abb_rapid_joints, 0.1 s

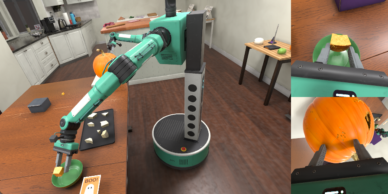R joints 66 18 -38 44 -87 95 -46, 767 -144 1003, -13 76 -64, -87 23 44, 71. L joints 65 94 -107 70 -128 48 100, 293 960 855, -8 67 -73, 100 6 -5, 45. Torso joints 672. Base. Camera -325 1177 1489, 42 -73 -54, -90 -42 -12
T_ROB_R: MoveAbsJ [66.0,17.8,-38.1,44.5,-87.5,94.9,-46.0], vmax, fine, tool0;
T_ROB_R: g_MoveTo 70.5;
T_ROB_L: MoveAbsJ [65.4,93.9,-106.7,69.7,-127.6,47.9,99.5], vmax, fine, tool0;
T_ROB_L: g_MoveTo 45.1;
Set_torso [671.9];
Set_base [0.0,0.0,0.0];

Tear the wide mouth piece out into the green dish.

T_ROB_R: MoveAbsJ [66.0,17.4,-38.3,44.2,-87.4,95.0,-46.2], vmax, fine, tool0;
T_ROB_R: g_MoveTo 70.0;
T_ROB_L: MoveAbsJ [63.5,92.2,-108.1,68.2,-127.5,45.7,101.9], vmax, fine, tool0;
T_ROB_L: g_MoveTo 43.0;
